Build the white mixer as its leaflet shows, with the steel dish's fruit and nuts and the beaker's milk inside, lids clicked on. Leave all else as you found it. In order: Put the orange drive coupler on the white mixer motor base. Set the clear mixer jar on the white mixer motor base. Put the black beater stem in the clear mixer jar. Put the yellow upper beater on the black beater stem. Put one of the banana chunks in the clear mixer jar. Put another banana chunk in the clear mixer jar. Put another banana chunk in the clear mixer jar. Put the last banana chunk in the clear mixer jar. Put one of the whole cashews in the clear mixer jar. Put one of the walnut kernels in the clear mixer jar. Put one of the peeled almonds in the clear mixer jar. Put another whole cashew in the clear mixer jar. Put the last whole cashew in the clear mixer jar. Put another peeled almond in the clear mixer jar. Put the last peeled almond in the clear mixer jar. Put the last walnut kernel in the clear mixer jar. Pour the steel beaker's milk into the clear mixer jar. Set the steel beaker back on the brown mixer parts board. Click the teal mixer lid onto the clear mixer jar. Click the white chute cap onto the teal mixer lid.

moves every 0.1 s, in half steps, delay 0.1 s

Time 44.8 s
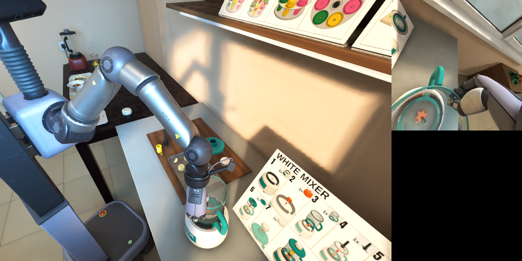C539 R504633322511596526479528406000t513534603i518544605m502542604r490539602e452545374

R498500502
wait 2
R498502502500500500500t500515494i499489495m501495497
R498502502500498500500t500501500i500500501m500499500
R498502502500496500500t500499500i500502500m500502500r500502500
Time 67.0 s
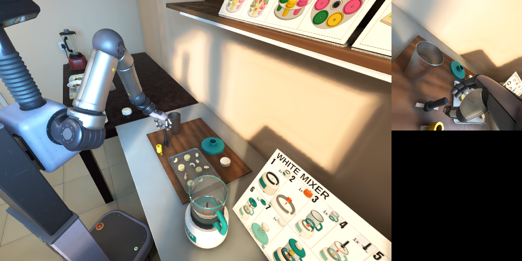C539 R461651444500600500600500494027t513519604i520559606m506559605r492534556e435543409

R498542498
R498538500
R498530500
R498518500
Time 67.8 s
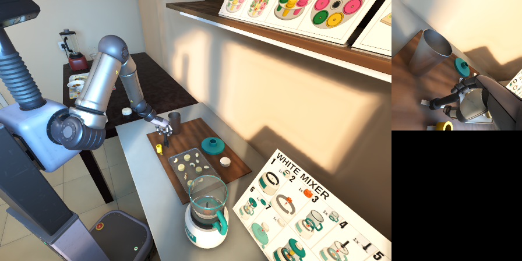C539 R461660444500600500600500494027t513519604i520559606m506559605r492534556e435548414

R498500500500498500500t500505500i500494500m500495500
hold
R498498500500496502500i500493499m500495500
R498498500500496500500t500504500i500493499m500495500
R500498500500496500500m500495500
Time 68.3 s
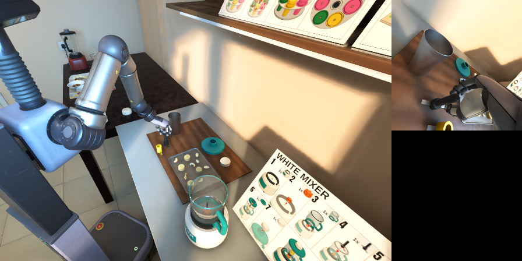C539 R461660444500600500600500496015t513524604i520551605m506553605r492534556e435548414

R500498500498496500500t500503500i500496500m500495500
R498498500500496500500t500499500i500501500m500495500
R498500500500496500500m500495500
Rm500495500
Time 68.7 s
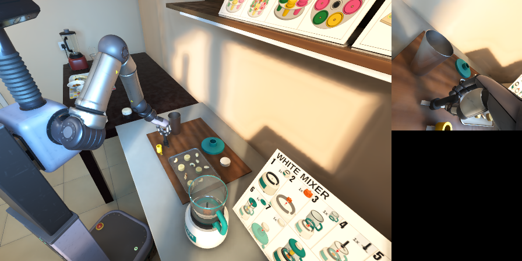C539 R461660444500600500600500498012t513524605i520550605m506548606r492534556e435547414

Rt500502500i500499500m500499500
Rt500506499i499497500m500499499r500500499
R498498500t501508498i499496499m499498498r500500497
hold
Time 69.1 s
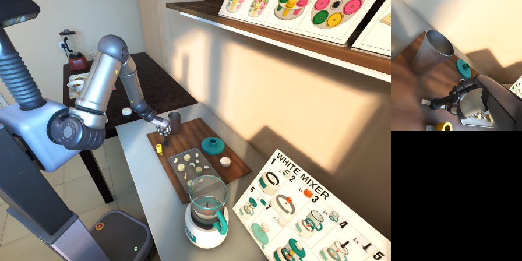C539 R461660444500600500600500499009t513526604i520550606m505545605r492534555e435547414

Rt501507498i499495498
R498490500t501508498i499493498m500498499r500500498
R498476500r500500498
R498458500t501509498r500500498
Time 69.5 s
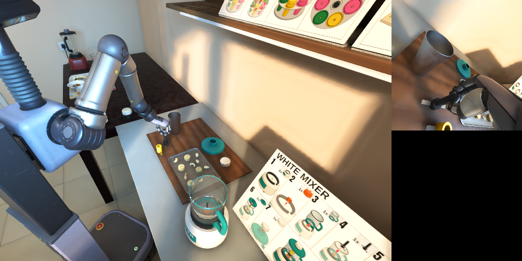C539 R461659444500600500600500499007t512527604i520550606m505544604r492534552e435547414

R500438498500502498500i499492497m500498499r500500498
R505418490500508498500t501510497r500500498
R512402481500518500500i498491497r500501498
R525394464500530500500t502511497m500498500r500501498
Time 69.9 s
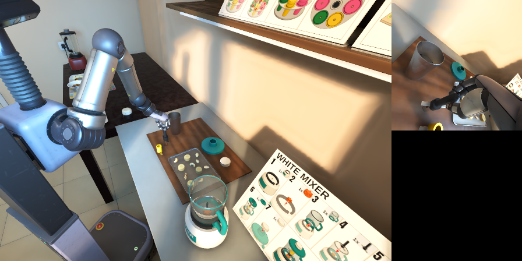C539 R462646443500600500600500495006t512528604i520550605m505543604r492534549e435539404

R541396443500540500500i498491497e512454403
R554408428498546500500t502512496i498490496m500497499r500501499e512462405
R561422419498548502500t502513496i498489496r500501499e511472413
R563436415498550502500m500497499
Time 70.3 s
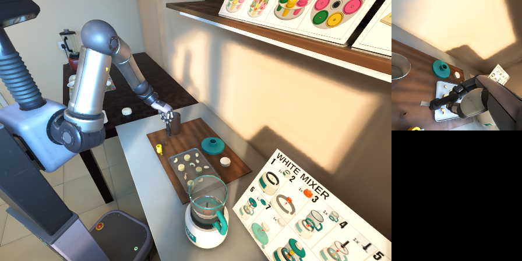C539 R470631433500600500596500471006t512528604i520550606m505542604r492536548e437533388

R565446413500550500500t503513496i498489496r500501499
R563454413500550500500
R561462413498550500500e491488465
R559464415498550500500e454484500
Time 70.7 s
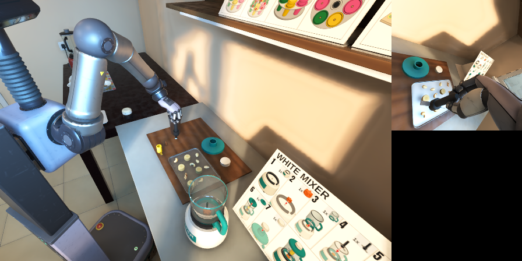C539 R481623418499600500583501445005t512528604i520550606m505542604r492536547e439531377

R557464416498550498500e438484521
R551462418500550498500e446488524
R549464416500550498500e469494514
R545464411500550498500e485496507
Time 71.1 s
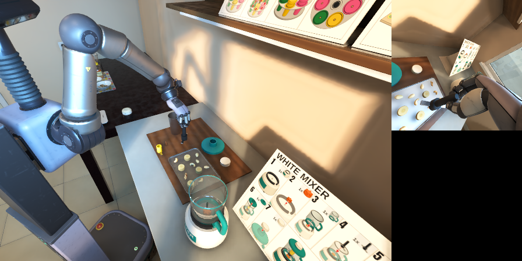C539 R489618406500600500567501426005t512528604i520550606m505542604r492536547e432529379

R544466409498550500500e496498500
R538466407498550500500e502500496
R534466404498550500500e509502493
R532464402500550498500e511502489
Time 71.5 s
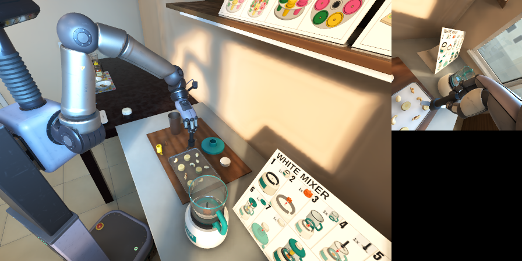C539 R497612388500600500540500408005t512528604i520550606m505542604r492536547e431528379

R530464400500550498500e515502487
R527464396500550500500i498488496m500499500e517502485
R523464393498550500500e521504486
R521464387498550500500e524504482
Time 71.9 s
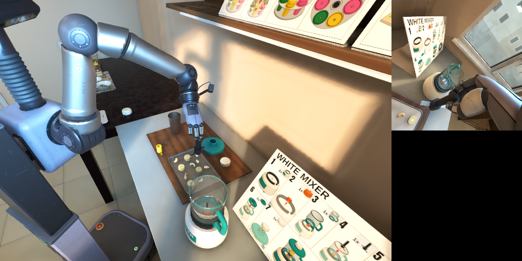C539 R502607373500600501515501401006t512528604i520550606m505542605r492536547e432528377

R520464383498550500500e528506480
R520464383498546500500e530508476
R517468387498542500500e532510477
R516476397498534500500e531512485
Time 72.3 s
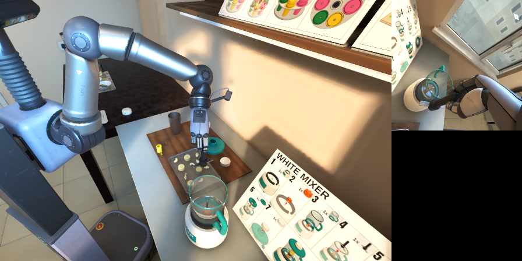C539 R506600352500600500485500401006t512528604i520550606m505542605r492536547e438530372

R514482407500528500500e532512497
R512494423498522500500e532512499
R509504441498516498500e529512494
R505516458
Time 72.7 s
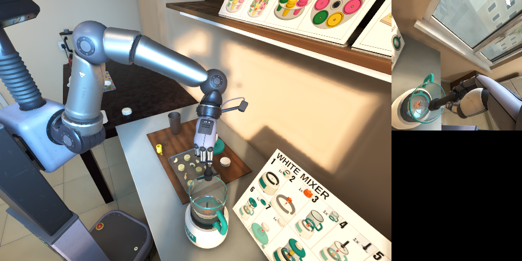C539 R508599338500600500470500404006t512528604i520550606m505542605r492536547e443531371

R502520478
R499518492
R498512500
hold
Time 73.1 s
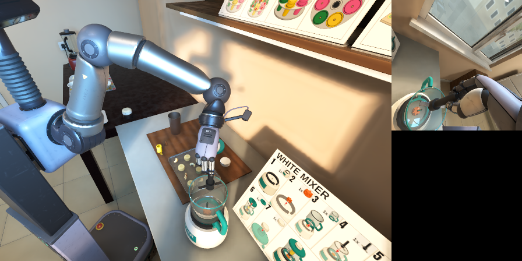C539 R509602335500600500469500405006t512528604i520550606m505542605r492536547e445532370

R498502502500500500500
hold
hold
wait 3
Rt503513496i497487495
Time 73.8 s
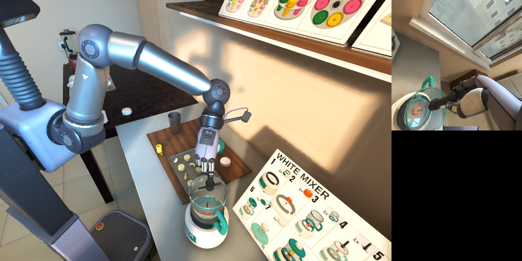C539 R509602335500600500469500405006t512528604i520550606m505542605r492536547e445532370

R498498502
hold
hold
R496514502
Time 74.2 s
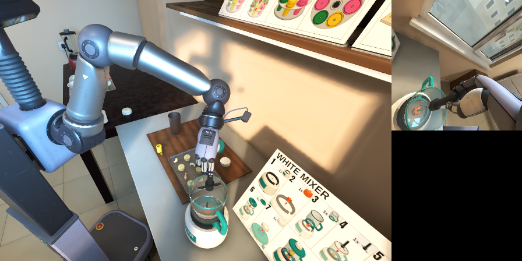C539 R509602335500600500469500405006t512528604i519550606m505542605r492536547e445532370

R494534502
R494554502
R494566502
R496564502e528514506
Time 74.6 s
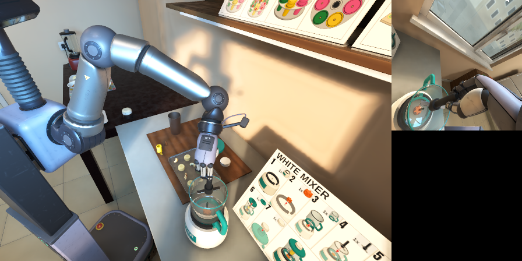C539 R508608335500600500469500405006t512528604i519550606m505542605r492536547e446533370

R496558502m500501500e525514508
R496546502e521514508
R496534502
R498520502
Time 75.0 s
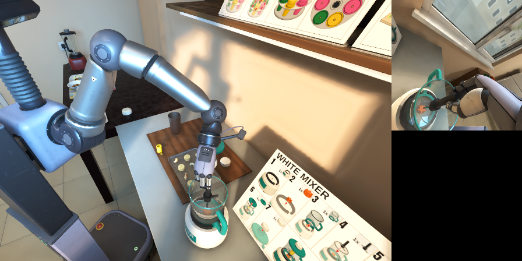C539 R508618335500600500469500405006t512528604i519550606m505543605r492536547e450535371

hold
hold
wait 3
R500500500
R502502500
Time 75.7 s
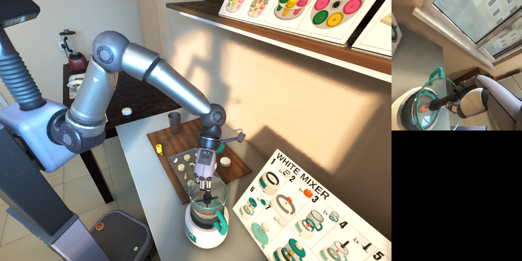C539 R508620335500600500469500405006t512528604i519550606m505543605r492536547e451536371

R502504500
R502504502
R500508502
R498510502
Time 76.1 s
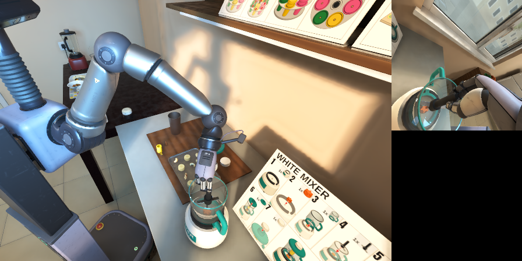C539 R509621335500600500469500405006t512528604i519550606m505543605r492536547e452537371

R498512502
R498512500
R498512500
R498512500
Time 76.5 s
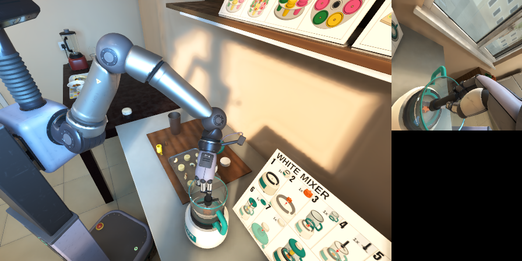C539 R509623335500600500469500405006t512528604i519550606m505543605r492536547e453537371

R498512502
R498512502
R498512502
R498512502
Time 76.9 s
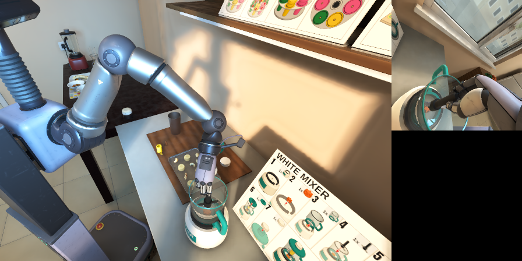C539 R509626335500600500469500405006t512528604i519550606m505543605r492536547e454538371

R498512502
R498512502
R498512502
R498512500
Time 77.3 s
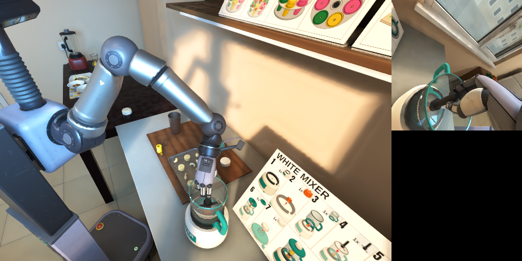C539 R508628335500600500469500405006t512528604i519550606m505543605r492536547e455539371

R498512500
R498512500
R500512502
R500512502
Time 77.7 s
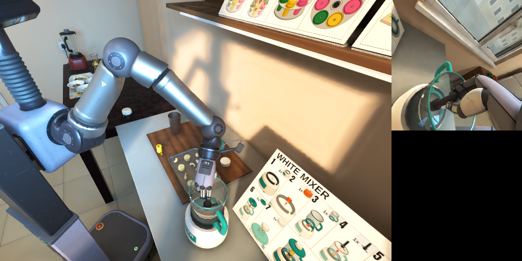C539 R508630335500600500469500405006t512528604i519550606m505543605r492536547e456540371

R500512502
R498510500
hold
hold
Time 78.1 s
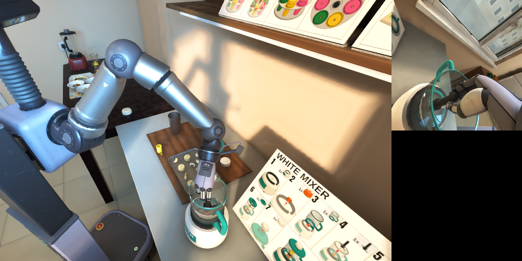C539 R508632335500600500469500405006t512528604i519550606m505543605r492536547e457541371

R500498502
R500498502
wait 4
Rt501507498i499493497
R498494500t500501500i500499500
R498474500t500499500i500501500m500501500
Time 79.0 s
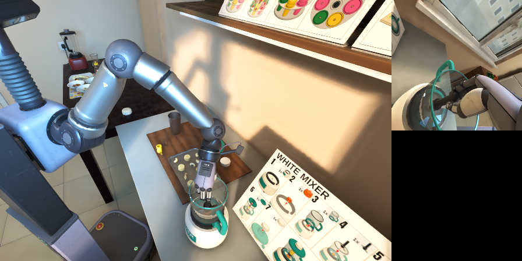C539 R509632335500600500469500405006t512528604i519550606m505543605r492536547e457541371

R498452502t500497500i500502500m500503500
R495434510500498500500t500496500i499503500m500505500
R492432521500496500500t500493500i499506500m500511501r500499502
R486444551500492500500t501486500i500513500m500519501r500498505
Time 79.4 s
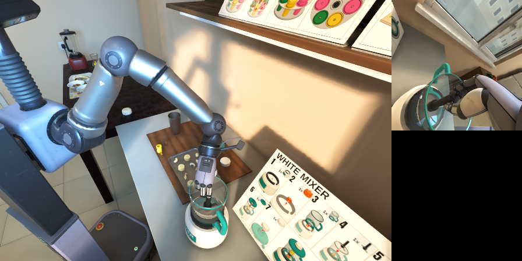C539 R508625336500600500470500405014t512524604i519553606m505547605r492536547e452537370

R481462583500486500500t501490500i501511499r500498505e457478537
R473480610500480500500m500510500r500499505e456482551
R467492628500474502500r500499504e455484555
R465502636500470502500m500502500e458488553
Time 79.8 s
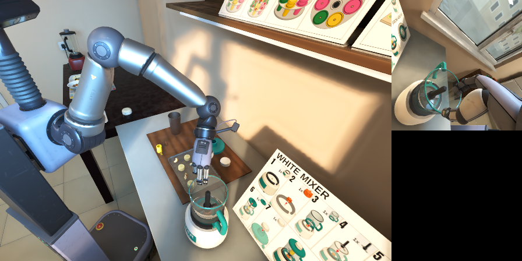C539 R505619349501600500478500403039t513513605i520565605m505564606r492534553e445533377

R465508638500466500500r500500502e460492553
R461516635500464500500e460496551
R455522635502462500500e460498549
R449528630502462500500e462502549
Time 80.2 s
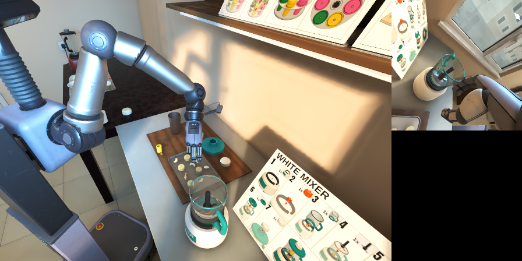C539 R501620369500600500494500400040t513513604i520565605m505566606r492534555e440532384

R444534626500460500500e464504549
R438542619500460500500e464508549
R432550615500460502500e473510540
R427556608502460502500e483510533
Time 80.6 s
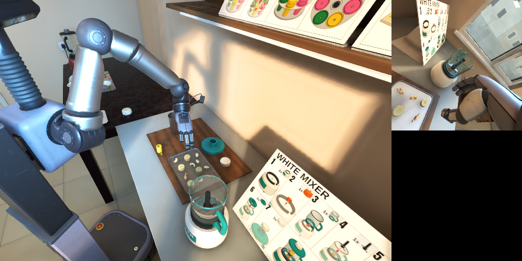C539 R492625390501600499517499401040t513513604i520565605m505566606r492534555e433533393

R423560604502460502500e498512526
R420564598502462500500e499516532
R418568594502462500500e505522539
R416570589502464500500e496530552
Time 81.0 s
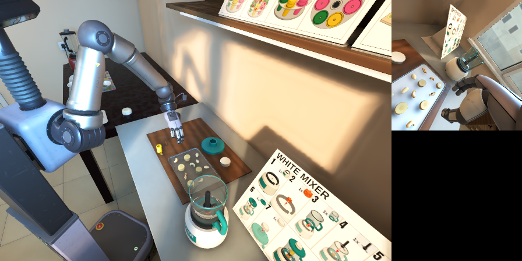C539 R480635408500600499539499408040t513513604i520565605m505566606r492534555e431535399

R417572588502466500500e489536561
R421572582500470500500e495542560
R428570574500474502500
R439568563502478502500
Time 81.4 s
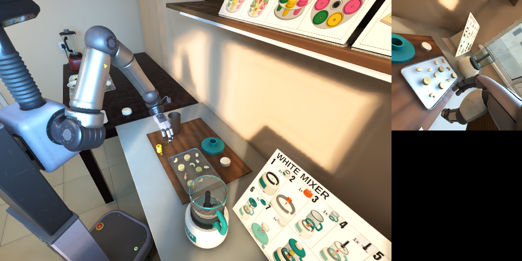C539 R466649424501600499558499419040t513513604i520565605m505566606r492534555e430543411

R449564554502482502500e496546550
R461558539502488500500e507544543
R472552526500492500500e509542535
R485544515
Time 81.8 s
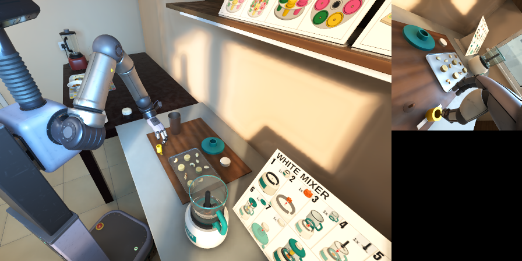C539 R458658432500600500565500424040t513513604i520565605m505566606r492534555e430549417

R492534505
R496520502
R498512500
hold
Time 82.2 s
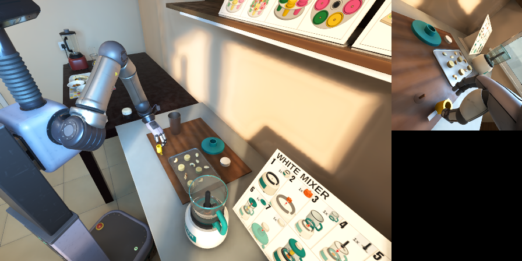C539 R456665434500600499566500425040t513513604i520565605m505566606r492534555e431554421

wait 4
R498498498
hold
hold
hold
R493498491
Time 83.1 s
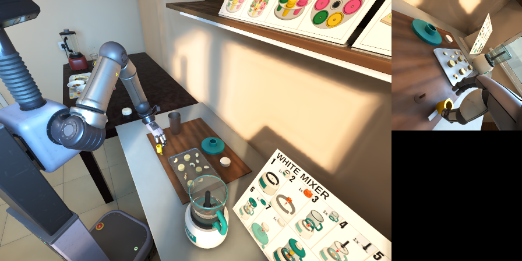C539 R456665434500600500567500425040t513513604i520565605m505566606r492534555e431554421

R487498485502500500500
R485498485
R487498489
R491498491
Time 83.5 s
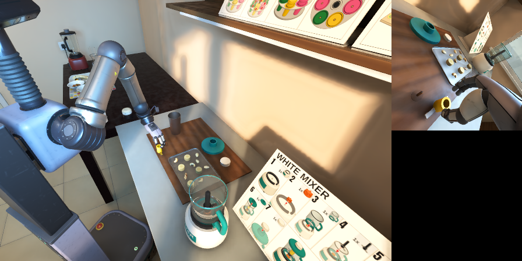C539 R455665432500600500567500425040t513513604i520565605m505566606r492534555e430553421

R493500493
hold
hold
R498498500
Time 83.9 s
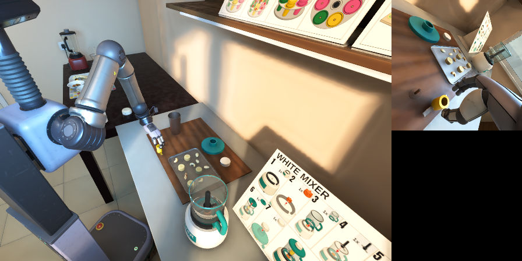C539 R454665431500600500567500425040t513513604i520565605m505566606r492534555e429553421

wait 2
R498508502
R498518506e507518511
R498528506498500498500e513526515
R500530506e517528515
